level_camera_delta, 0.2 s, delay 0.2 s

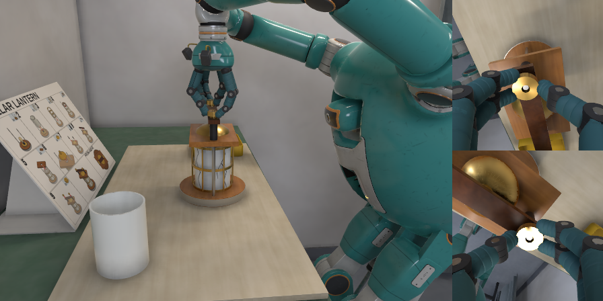R -35 158 899, 0 100 1, -68 0 73, 18, tips 0 -18 144, 12 17 146, -12 17 146. L -28 158 764, 0 100 0, -98 0 20, 17, tips 0 18 145, 12 -16 146, -12 -18 146. Base. Camera 403, 0 31 95, 100 -1 0

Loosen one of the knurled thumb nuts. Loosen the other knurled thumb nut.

R499499500500390500485t500524488i500480492m500481493 L502499500500389499485t500475488i500521491m500520492
